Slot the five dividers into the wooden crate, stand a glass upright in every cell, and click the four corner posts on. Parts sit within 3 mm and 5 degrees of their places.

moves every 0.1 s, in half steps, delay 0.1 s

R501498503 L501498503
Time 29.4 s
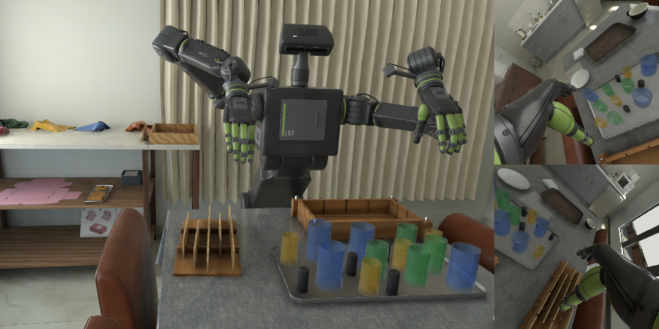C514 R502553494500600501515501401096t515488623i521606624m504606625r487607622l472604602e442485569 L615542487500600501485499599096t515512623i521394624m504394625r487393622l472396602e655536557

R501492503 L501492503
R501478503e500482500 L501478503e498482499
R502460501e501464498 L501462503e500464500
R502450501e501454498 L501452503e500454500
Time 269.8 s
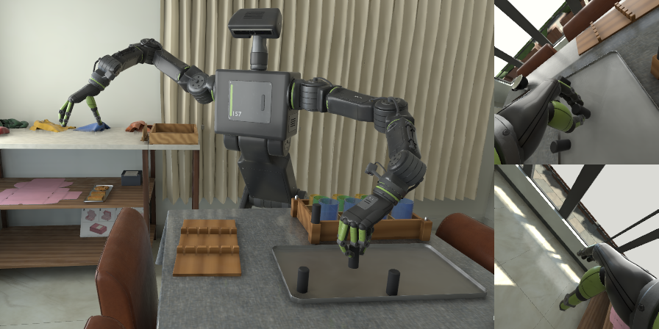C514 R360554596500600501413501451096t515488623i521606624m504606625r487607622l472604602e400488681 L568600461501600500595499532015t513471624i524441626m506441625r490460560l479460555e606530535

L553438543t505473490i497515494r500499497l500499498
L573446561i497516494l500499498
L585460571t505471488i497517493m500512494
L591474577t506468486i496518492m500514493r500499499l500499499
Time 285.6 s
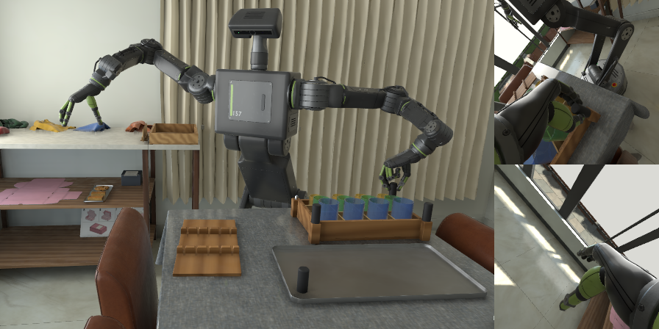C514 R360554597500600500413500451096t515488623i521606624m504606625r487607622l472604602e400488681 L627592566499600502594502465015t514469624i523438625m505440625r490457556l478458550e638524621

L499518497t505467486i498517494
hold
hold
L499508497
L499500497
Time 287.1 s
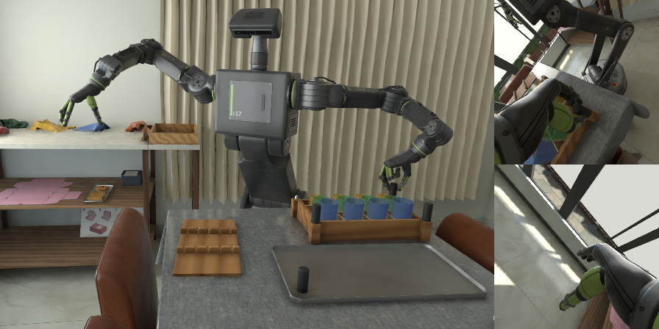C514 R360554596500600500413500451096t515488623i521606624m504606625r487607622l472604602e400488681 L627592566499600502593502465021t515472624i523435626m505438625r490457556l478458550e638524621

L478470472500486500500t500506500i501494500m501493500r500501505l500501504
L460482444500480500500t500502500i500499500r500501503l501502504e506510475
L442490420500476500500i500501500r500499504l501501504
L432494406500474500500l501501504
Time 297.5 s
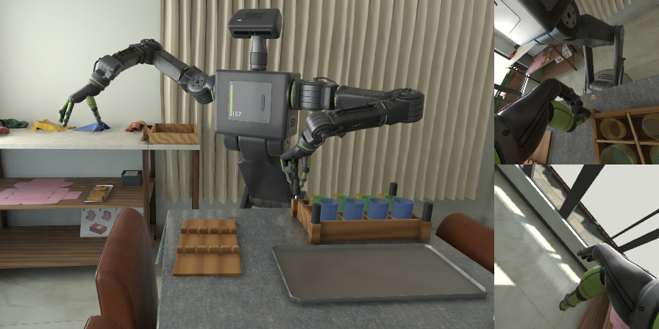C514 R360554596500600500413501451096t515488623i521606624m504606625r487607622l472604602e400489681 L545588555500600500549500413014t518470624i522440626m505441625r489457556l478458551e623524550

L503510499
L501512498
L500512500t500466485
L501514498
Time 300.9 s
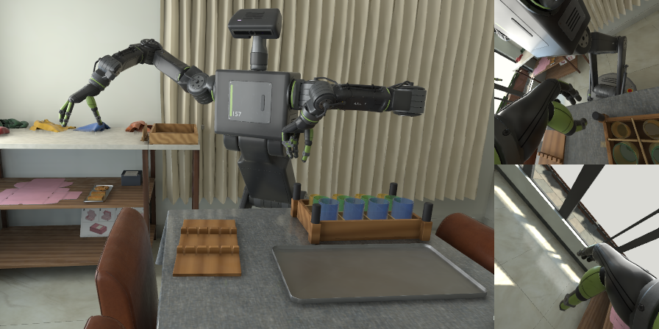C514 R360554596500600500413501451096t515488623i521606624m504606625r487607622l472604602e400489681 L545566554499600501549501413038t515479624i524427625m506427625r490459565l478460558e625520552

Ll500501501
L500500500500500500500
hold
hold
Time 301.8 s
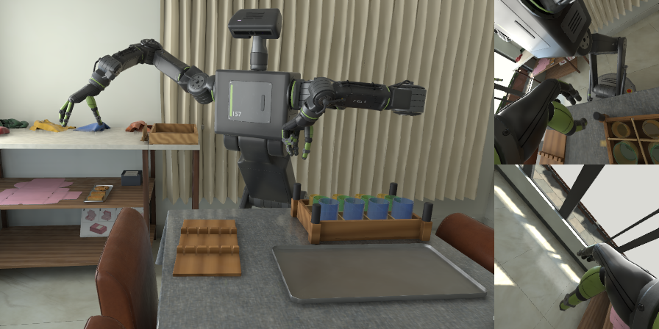C514 R360554596500600500413501451096t515488623i521606624m504606625r487607622l472604602e400489681 L545565554500600500549500413038t515479624i524427625m506427625r490460566l478461560e624520552

done
